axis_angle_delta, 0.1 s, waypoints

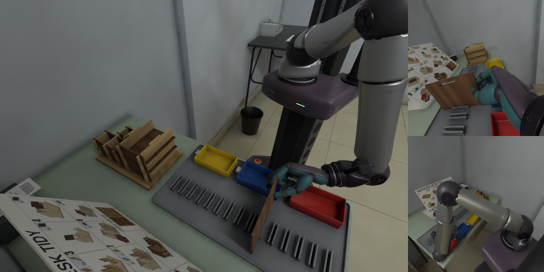R 446 229 77, 86 -7 -50, 5 -97 22, 0, tips 17 49 120, 21 63 126, 3 62 126, -10 40 66, -21 39 59. Base. Camera 767 361 558, -44 -61 -66, -79 61 -5

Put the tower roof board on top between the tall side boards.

position: -0.1 0.0 1.6; rotation: -0.33 0.94 0.00 6.3; thumb: 0.0 1.1 -0.5; index: 0.0 -0.7 -0.2; middle: 0.1 -0.6 -0.3; ring: 0.0 0.0 0.0; little: 0.0 0.0 0.0
base: 0.0 0.1 0.0
